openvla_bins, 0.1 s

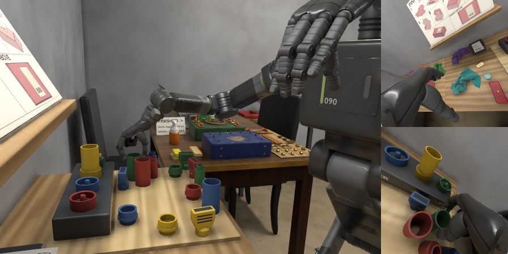R -204 103 1033, -2 97 22, -100 -1 -6, 48, tips 15 12 125, 24 75 126, 6 75 126, -10 40 66, -21 39 60. L 162 -59 397, -2 97 22, 84 -10 54, 96, tips 15 12 123, 21 -106 124, 4 -106 125, -13 -107 122, -28 -104 102. Base. Camera 434, 2 -97 -22

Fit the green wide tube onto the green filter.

128 120 126 128 128 128 80 129 140 125 128 124 127 128 123 126 128 128 126 128 128 126 128 128 128 128 128 128 255 128 128 128 128 128 128 128 128 128 128 128 128 128 128 128 128 128 128
